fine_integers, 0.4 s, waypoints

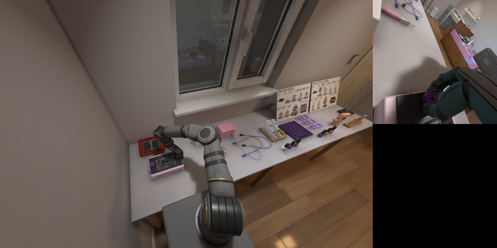R 454 36 90, 1 0 -100, -75 -66 0, 20, tips 11 22 104, 20 53 105, 6 57 105. Base. Camera 18 131 819, 68 -24 -70, -33 -94 0
45402,3602,8984,-28582,12975,-89,2001,1116,2242,10362,2027,5327,10502,560,5680,10465,0,0,0

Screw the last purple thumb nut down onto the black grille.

45384,3741,9001,-17748,25890,-123,548,1418,3923,9890,1833,4540,10226,499,4954,10213,3,26,-2
